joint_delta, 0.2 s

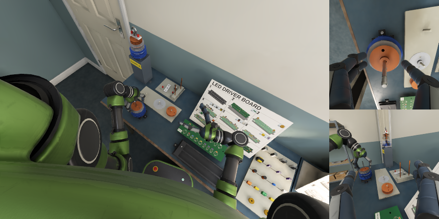R joints 4 -16 110 91 -102 4, 418 -12 221, 53 85 0, 85 -53 0, 126, tips 0 -75 146, 12 74 147, -12 74 147. L joints 27 -7 121 33 -90 129, 426 327 105, 0 0 -100, 85 -53 0, 77, tips 0 48 145, 12 -46 146, -12 -46 146. Torso joints 662. Camera 92 22 848, 43 15 -89, 33 -94 0

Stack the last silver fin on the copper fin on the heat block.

Rt500500500i500500500m500500500 L493497513497495511499t500499500i500499500m500500500
